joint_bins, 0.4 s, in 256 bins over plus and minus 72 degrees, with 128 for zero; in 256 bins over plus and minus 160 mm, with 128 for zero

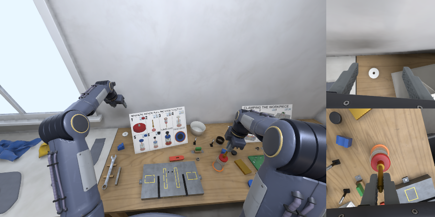R joints -33 26 -57 95 3 63 78, 446 -333 215, 0 0 -100, -99 17 0, 9. L joints 6 39 -4 50 -13 60 -9, 689 364 302, 48 1 -88, 2 -100 0, 74. Torso joints 569. Base. Camera 61 6 749, 81 6 -58, 7 -100 0

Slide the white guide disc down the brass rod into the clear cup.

130 130 130 127 129 127 126 1 136 146 129 119 129 136 114 172 128 128 128 128
